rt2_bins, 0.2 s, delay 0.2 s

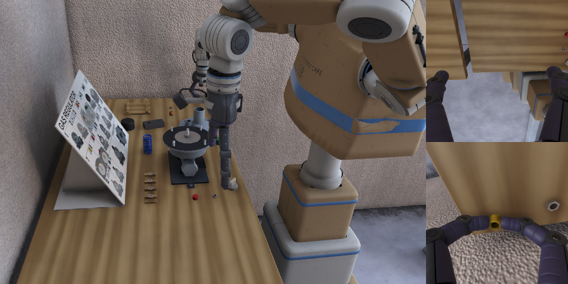R 275 -711 12, -4 -16 -99, 97 -26 0, 10, tips 0 -16 130, 0 11 130. L 398 292 321, 0 0 -100, 0 -100 0, 126, tips 0 75 146, 0 -74 147. Base. Camera 531 902 714, -17 -85 -49, -98 16 5

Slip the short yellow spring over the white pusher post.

0 145 162 145 128 127 168 255 128 128 128 128 128 128 128 128 128 128 128 128 0 128 128 128 128 128 128 128 128 128
